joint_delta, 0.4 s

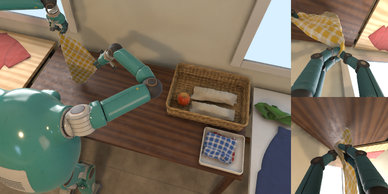R joints 83 68 -66 107 102 -51 -110, 501 -87 990, 19 60 -78, -96 29 -1, 0, tips 0 -6 147, 12 5 148, -12 4 147. L joints 150 45 -121 87 -57 74 154, 522 104 1169, 28 15 -95, -18 98 10, 0, tips 0 7 146, 12 -5 147, -12 -2 147. Torso joints 469. Base. Camera -381 -610 2050, 56 15 -81, 28 -96 2

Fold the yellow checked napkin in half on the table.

R575478498424547336427500t500511495i500489495m500494497 L490523495535487469507500t500493497i500506497m500507497 B500500500
